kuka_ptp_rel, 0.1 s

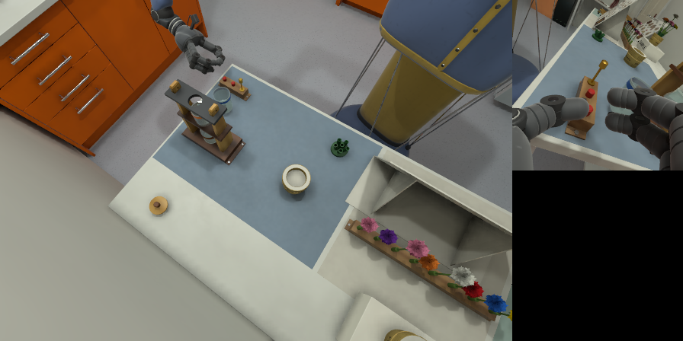R joints 105 76 -138 90 -35 74 84, 592 -495 81, -13 94 -30, 86 26 45, 18, tips 0 -21 159, 15 19 160, -15 20 160. Torso joints 630. Base. Camera 885 101 782, -18 -27 -94, -76 65 -4

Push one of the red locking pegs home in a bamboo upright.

PTP_REL {A1 -2.90, A2 0.19, A3 3.06, A4 0.22, A5 -0.84, A6 -0.83, A7 -0.62}
